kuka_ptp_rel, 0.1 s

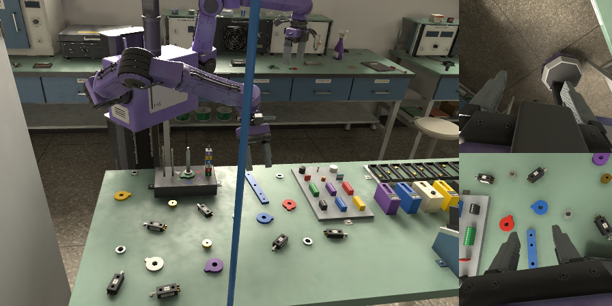R joints 124 11 55 86 67 84 74, 617 -79 130, 50 -28 -82, -47 -88 1, 55. L joints 166 -14 -42 93 52 -104 -9, 418 413 324, 0 0 -100, 0 -100 0, 94. Torso joints 621. Base. Camera 1099 -852 698, -53 68 -51, 77 63 5

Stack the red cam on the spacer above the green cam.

R: PTP_REL {A1 -4.37, A2 -2.59, A3 0.91, A4 -7.78, A5 1.74, A6 -2.25, A7 -6.32}
